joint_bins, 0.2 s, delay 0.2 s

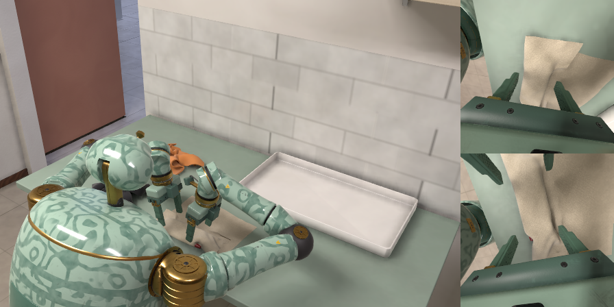R joints 107 30 -70 124 -123 117 146, 443 -55 54, 0 21 -98, 100 0 0, 83. L joints 108 31 -71 125 -122 116 145, 444 61 54, 0 -21 -98, 100 0 0, 73. Torso joints 109. Base. Camera -439 -750 972, 72 48 -50, 57 -82 2

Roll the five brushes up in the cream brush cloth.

132 130 125 130 131 128 109 168 128 128 128 128 128 128 128 168 128 128 128 128
